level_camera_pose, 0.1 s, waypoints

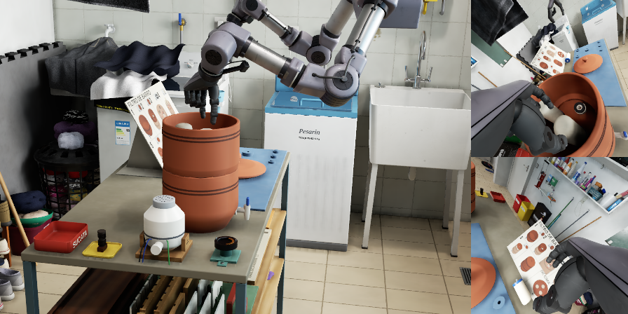R -52 368 2450, 0 100 0, -95 0 -30, 66, tips 15 6 125, 24 87 126, 5 87 126, -11 40 66, -27 38 59. L -74 422 1753, 0 100 0, 46 0 -89, 36, tips 21 -11 124, 23 -80 126, 5 -44 64, -12 -42 58, -27 -39 52. Base. Camera 754, 1 29 96, 100 -2 0
R487592862500600500405500470066t500500500i500500500m500500500r500500500l500500500 L482606688500600500546500411036t500500500i500500500m500500500r500500500l500500500 B500500500

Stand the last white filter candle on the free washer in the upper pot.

R487592862500600500404500470067r500500499l500500499 L481596688500600500546501411036t495500500i501498500m500501508r500501508l500501506
